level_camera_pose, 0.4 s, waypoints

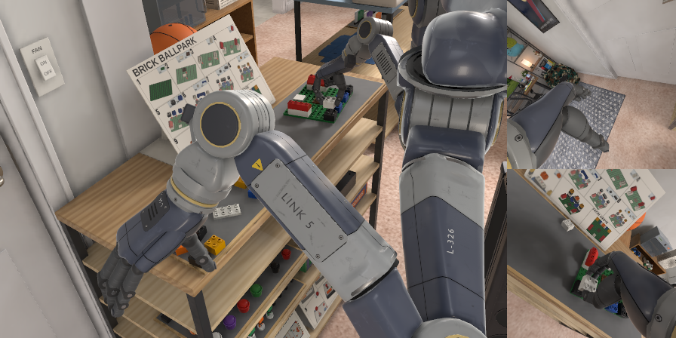R 157 680 1196, 0 100 0, -88 0 48, 26, tips 15 25 124, 23 66 126, 6 66 125, -10 42 56, -22 42 51. L -154 460 394, 0 100 0, 95 0 31, 96, tips 15 12 123, 21 -106 124, 4 -106 125, -13 -107 122, -28 -104 102. Base. Camera 755, -5 60 80, 100 9 0
R539670549500600500412500548026t500500500i500500500m500500500r500500500l500500500 L461615348500600500595500531096t500500500i500500500m500500500r500500500l500500500 B500500500

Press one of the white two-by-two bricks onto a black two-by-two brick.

R539673549500600500412500548012t502524492i498486496m500489496l501500500 L462615349
